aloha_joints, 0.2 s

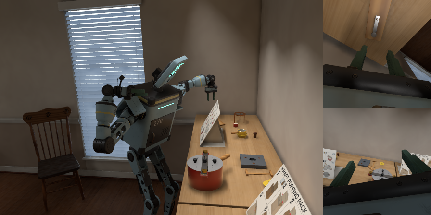R joints 60 63 50 140 -70 87 9, 255 -319 525, 81 58 -7, 57 -74 35, 110. L joints 100 121 -76 59 -89 98 -99, 22 833 207, 1 -1 -100, -61 -79 0, 47. Torso joints 466. Base. Camera 1297 -1351 838, -64 72 -27, 76 65 -5
[1.743, 2.108, -1.331, 1.032, -1.546, 1.705, -1.721, 0.42, 1.043, 1.100, 0.869, 2.446, -1.218, 1.525, 0.158, 1.00, 0.466, 0.000, 0.000, 0.000]

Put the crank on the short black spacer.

[1.743, 2.120, -1.327, 1.055, -1.545, 1.707, -1.710, 0.42, 1.041, 1.091, 0.878, 2.441, -1.215, 1.536, 0.151, 1.00, 0.466, 0.002, 0.014, 0.000]
